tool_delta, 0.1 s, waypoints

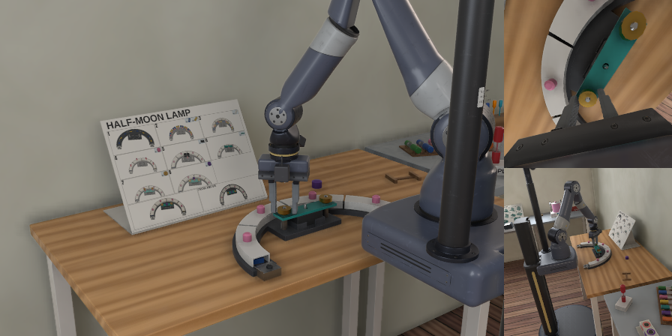R 67 545 1314, 1 100 0, 98 -1 -19, 38. Base. Camera 612, 0 32 95, 100 1 0

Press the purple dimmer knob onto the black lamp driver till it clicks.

R501500489500500498500 B500500500
